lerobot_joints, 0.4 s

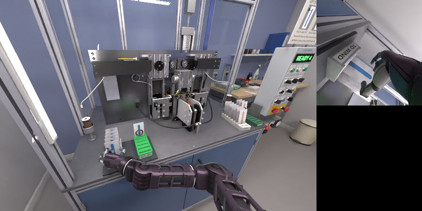R joints 52 34 -72 118 -12 -42 -17, 548 34 99, 100 1 -7, -1 100 0, 36, tips 13 6 94, 13 72 95, 5 37 62, -8 33 55, -18 33 50. Torso joints 623. Base. Head -20 26. Camera 137 -33 497, 85 -31 -44, -34 -94 0
{"j1.pos": 52.2, "j2.pos": 33.6, "j3.pos": -71.7, "j4.pos": 118.3, "j5.pos": -12.4, "j6.pos": -41.6, "j7.pos": -17.3, "grip.pos": 44, "thumb_x.pos": 12.8, "thumb_y.pos": 6.3, "thumb_z.pos": 94.0, "index_x.pos": 12.8, "index_y.pos": 72.3, "index_z.pos": 94.8, "middle_x.pos": 5.2, "middle_y.pos": 36.7, "middle_z.pos": 62.1, "ring_x.pos": -8.1, "ring_y.pos": 33.3, "ring_z.pos": 55.1, "little_x.pos": -17.9, "little_y.pos": 33.2, "little_z.pos": 49.8, "t1.pos": 623.5, "forward.pos": 0.0, "left.pos": 0.0, "turn_left.pos": 0.0, "pan.pos": -20.0, "tilt.pos": 25.7}

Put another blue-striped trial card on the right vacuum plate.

{"j1.pos": 52.5, "j2.pos": 33.3, "j3.pos": -71.7, "j4.pos": 117.2, "j5.pos": -11.8, "j6.pos": -40.8, "j7.pos": -17.2, "grip.pos": 44, "thumb_x.pos": 12.7, "thumb_y.pos": 6.6, "thumb_z.pos": 93.9, "index_x.pos": 12.8, "index_y.pos": 72.4, "index_z.pos": 94.9, "middle_x.pos": 5.2, "middle_y.pos": 36.8, "middle_z.pos": 62.1, "ring_x.pos": -8.1, "ring_y.pos": 33.3, "ring_z.pos": 55.2, "little_x.pos": -17.7, "little_y.pos": 33.2, "little_z.pos": 50.5, "t1.pos": 623.5, "forward.pos": 0.0, "left.pos": 0.1, "turn_left.pos": 0.0, "pan.pos": -20.0, "tilt.pos": 25.7}
